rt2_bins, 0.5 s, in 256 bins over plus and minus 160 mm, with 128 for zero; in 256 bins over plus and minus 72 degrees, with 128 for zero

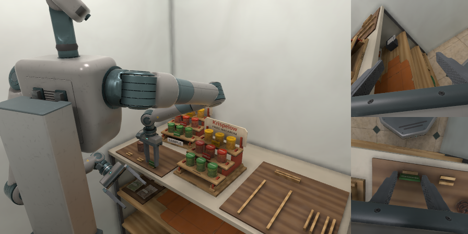R 415 -74 921, 0 0 -100, 34 94 0, 58. L 209 -79 869, -15 -89 -44, -78 38 -50, 128. Base. Camera -537 -611 1629, 85 35 -38, 37 -93 -2

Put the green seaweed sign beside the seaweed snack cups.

0 128 128 135 128 128 128 175 128 128 128 128 128 128 0 128 128 128
